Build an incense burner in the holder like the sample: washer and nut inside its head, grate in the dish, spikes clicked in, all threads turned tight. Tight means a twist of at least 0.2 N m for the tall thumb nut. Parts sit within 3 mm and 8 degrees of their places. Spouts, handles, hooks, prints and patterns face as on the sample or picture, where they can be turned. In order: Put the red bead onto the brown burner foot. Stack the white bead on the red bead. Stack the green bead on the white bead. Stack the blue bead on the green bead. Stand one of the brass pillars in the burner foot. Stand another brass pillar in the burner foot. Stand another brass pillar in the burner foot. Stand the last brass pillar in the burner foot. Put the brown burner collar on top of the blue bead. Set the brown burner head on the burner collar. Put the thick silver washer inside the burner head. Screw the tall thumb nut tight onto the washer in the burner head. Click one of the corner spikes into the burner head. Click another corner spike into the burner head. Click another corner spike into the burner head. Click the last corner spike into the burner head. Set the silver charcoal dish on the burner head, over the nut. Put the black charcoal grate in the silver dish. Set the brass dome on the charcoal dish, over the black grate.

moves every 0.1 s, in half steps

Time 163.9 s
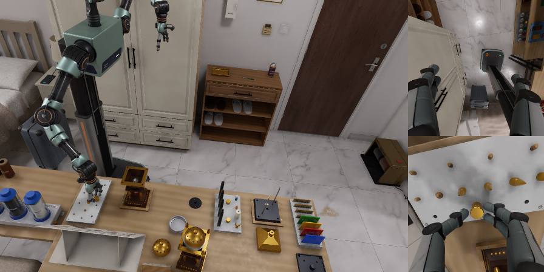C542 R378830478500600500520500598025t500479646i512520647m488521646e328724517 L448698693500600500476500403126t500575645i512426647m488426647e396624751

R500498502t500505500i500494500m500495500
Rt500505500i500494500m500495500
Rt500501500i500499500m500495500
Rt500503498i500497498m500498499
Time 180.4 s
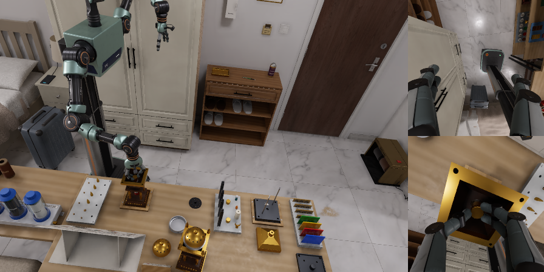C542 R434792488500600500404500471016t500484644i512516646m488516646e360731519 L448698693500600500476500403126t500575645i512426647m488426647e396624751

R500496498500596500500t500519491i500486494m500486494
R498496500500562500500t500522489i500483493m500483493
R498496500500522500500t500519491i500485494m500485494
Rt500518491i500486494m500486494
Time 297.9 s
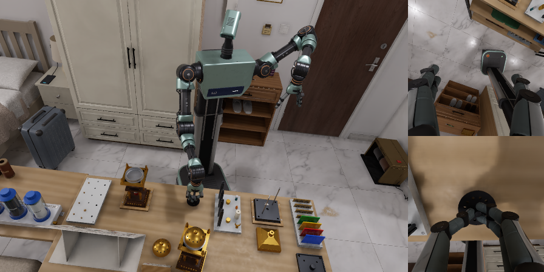C542 R514830484499600500400499503001t500490645i512508647m488508647e496766561 L644723581500600501404500472126t500575645i512426647m488426647e668649655

R420434505500494498500m500495498
R412424502500494498500
R412422504t500506498
R418422503502496500500
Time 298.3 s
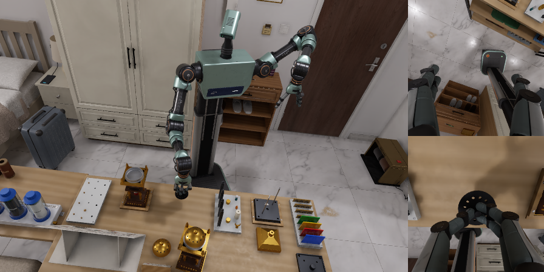C542 R496815485500600500400500500001t500490645i512508647m488508647e480766562 L644723581500600500404500472126t500575645i512426647m488426647e668649655

R418420503500496500500
R420418501500496500500
R422416503500494500500
R424416503500494500500
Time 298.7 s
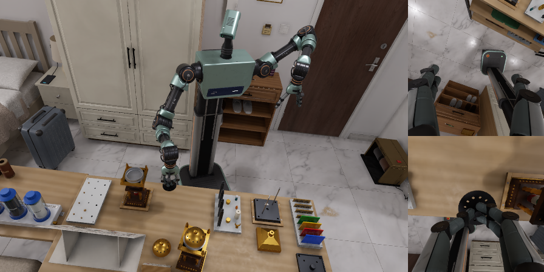C542 R479797485500600500400500496001t500490646i512508647m488508647e462759560 L644723581500600501404500472126t500575645i512426647m488426647e668649655

R426416504502496500500
R424414503502496500500
R422416503500494500500
R418422503500492500500
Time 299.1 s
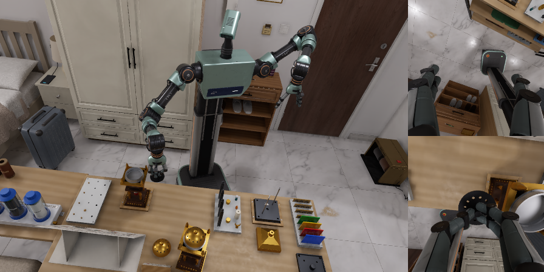C542 R462780485500600500400500492001t500490646i512508647m488508647e445747559 L644723580500600501404500472126t500575645i512426647m488426647e668649655

R410438506500490500500
R402458507500490500500
R402488507500490500500
R408512506500490500500
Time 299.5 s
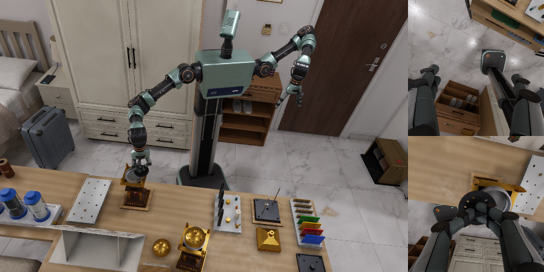C542 R442774486501600501401501484001t500490646i512508647m488508647e430732562 L644723581500600500404500472126t500575645i512426647m488426647e668649655

R434524507500492502500
R458522505500492502500
R482512504
hold
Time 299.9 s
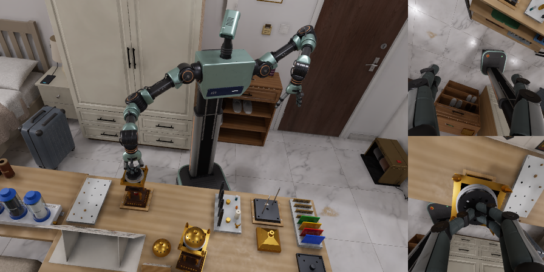C542 R434778487500600501402500480001t500490646i512508647m488508647e427728565 L644723580500600501404500472126t500575645i512426647m488426647e668649655

hold
R500496502498500500500
hold
hold
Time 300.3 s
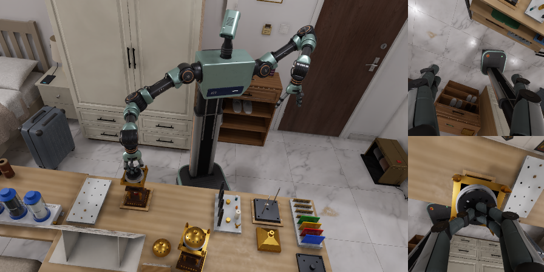C542 R434778487500600500402500480001t500490646i512508647m488508647e426728565 L644723581500600501404500472126t500575645i512426647m488426647e668649655

hold
R502496504
R503504506500502500500
R503516510500506500500
R503522510500506500500
